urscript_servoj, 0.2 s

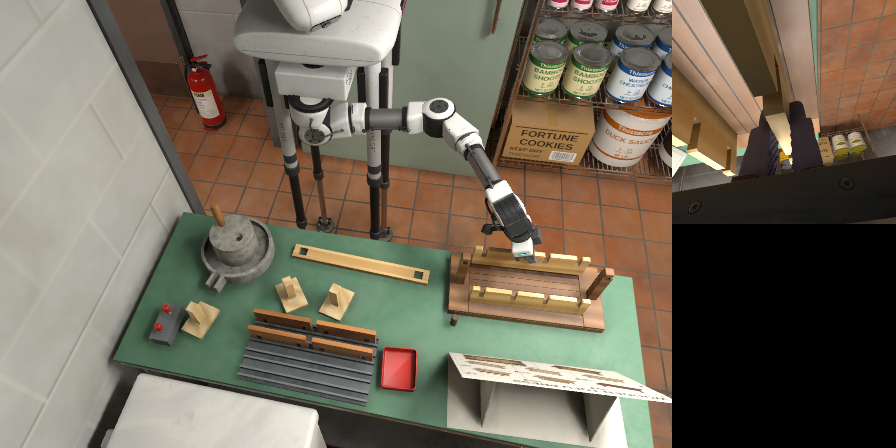R joints -102 96 91 74 -71 -80 -67, 492 660 114, -4 46 -89, -100 -5 2, 12. Torso joints 671. Base. Camera 1291 368 1321, -55 -18 -82, -22 97 -6
servoj([-1.7812, 1.6720, 1.5950, 1.2924, -1.2317, -1.3933, -1.1657])
rq_move(228)
set_torso([0.671])
set_base([0.000, 0.000, 0.0000])

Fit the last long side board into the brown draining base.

servoj([-1.7833, 1.6692, 1.5995, 1.2968, -1.2302, -1.3887, -1.1697])
rq_move(254)
set_base([0.000, 0.000, -0.0001])
